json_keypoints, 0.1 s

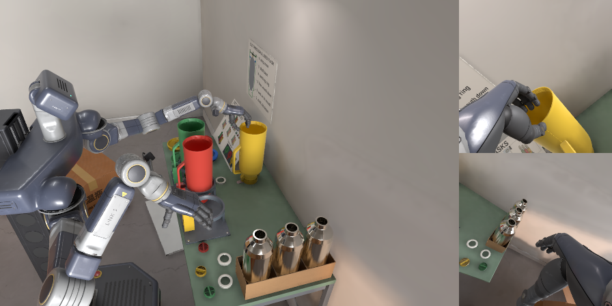R 432 -324 1120, 0 0 -100, 100 0 0, 96, tips 15 -12 123, 21 106 124, 4 106 125, -13 107 122, -28 104 102. L 736 390 991, 36 -2 -93, -93 4 -36, 33, tips 15 -23 124, 21 -71 125, 4 -71 125, -13 -71 121, -27 -73 109. Base. Camera 441 -943 1779, 14 81 -57, 99 -16 2
{"right": {"points": [432.7, -324.2, 1240.2, 374.3, -324.3, 1120.4, 490.3, -324.2, 1120.0], "thumb": [14.9, -12.0, 123.1], "index": [21.1, 105.6, 124.2], "middle": [3.9, 106.3, 125.3], "ring": [-12.6, 106.7, 121.6], "little": [-28.2, 104.4, 102.2]}, "left": {"points": [693.4, 392.1, 1103.0, 711.4, 390.8, 981.5, 760.8, 388.7, 1000.3], "thumb": [15.1, -23.0, 124.1], "index": [20.9, -71.0, 124.9], "middle": [3.7, -71.0, 124.9], "ring": [-12.6, -71.2, 121.4], "little": [-27.4, -73.5, 109.2]}, "base": [0.0, 0.0, 0.000]}

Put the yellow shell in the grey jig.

{"right": {"points": [432.5, -324.1, 1240.3, 374.3, -324.2, 1120.4, 490.3, -324.1, 1120.2]}, "left": {"points": [692.6, 392.8, 1091.1, 711.1, 392.2, 969.7, 760.4, 390.0, 988.7], "thumb": [15.1, -23.5, 124.1], "index": [20.9, -70.5, 125.0], "middle": [4.3, -70.7, 124.6], "ring": [-12.6, -70.5, 121.4], "little": [-27.5, -73.6, 109.2]}}
